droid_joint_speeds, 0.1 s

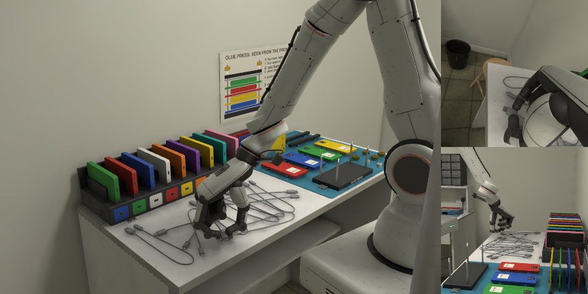R joints -11 16 134 -102 -43 77, 419 207 24, -14 2 -99, 35 94 -3, 1, tips 24 50 154, 26 82 157, 9 63 89, -14 60 80, -31 59 73. Torso joints 518. Base. Camera -317 684 572, 79 -51 -34, -55 -84 -2

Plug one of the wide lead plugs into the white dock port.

[-0.07, -0.25, 0.21, 0.32, 0.43, 0.12, 1.00, 0.000, 0.000, 0.000, 0.000, 0.000, 0.000, 0.000, 0.000, 0.000, 0.004, 0.014, -0.005, -0.006, 0.001, -0.009, 0.000, 0.000, 0.000, 0.00]
